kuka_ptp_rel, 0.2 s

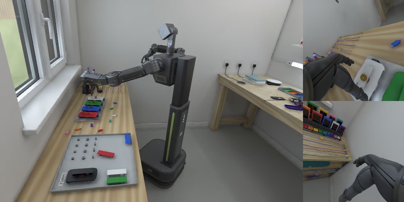R joints 102 73 -91 126 69 -75 56, 481 -266 1082, 0 -1 -100, 100 0 0, 81, tips 13 -11 103, 20 90 104, 5 89 105, -8 34 55, -18 33 50. L joints 60 53 -61 56 110 -75 -81, 562 374 889, 0 0 -100, -29 96 0, 81, tips 13 10 103, 20 -87 105, 6 -89 105, -8 -34 56, -18 -33 50. Torso joints 738. Base. Camera -651 1342 1525, 48 -77 -42, -82 -56 8

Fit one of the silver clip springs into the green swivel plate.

R: GRIP(80.1)
L: PTP_REL {A1 0.15, A2 0.11, A3 0.07, A4 0.26, A5 -0.07, A6 -0.15, A7 0.28}
